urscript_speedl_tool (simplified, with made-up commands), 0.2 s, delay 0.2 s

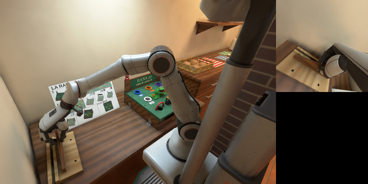R -378 599 471, 0 100 0, -86 0 -51, 7, tips 21 54 176, 33 82 178, 9 82 177, -14 58 81, -31 59 73. Base. Camera 705, 3 52 85, 100 -5 0

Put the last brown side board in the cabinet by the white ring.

speedl(in_tool([-0.010, -0.037, -0.109, 0.00, 0.00, 0.00]), a=5)
rq_move(255)
set_thumb([0.000, 0.000, 0.000])
set_index([0.000, 0.000, 0.000])
set_middle([0.000, 0.000, 0.000])
set_ring([0.000, 0.000, 0.000])
set_little([0.000, 0.000, 0.000])
set_base([0.000, 0.000, 0.00])
